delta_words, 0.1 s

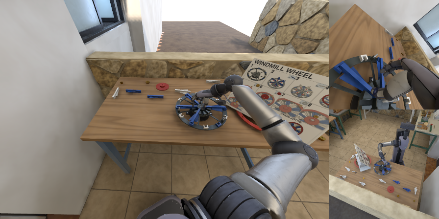R 182 423 438, -8 100 -3, -82 -5 57, 38, tips 13 14 104, 20 64 105, 6 65 105, -9 34 55. Base. Head -26 46. Camera 536, 0 72 70, 100 1 0

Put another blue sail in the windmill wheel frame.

R left 2 tipaway 0t500499500i500500500m500500500r500500500 B531528477 E500500
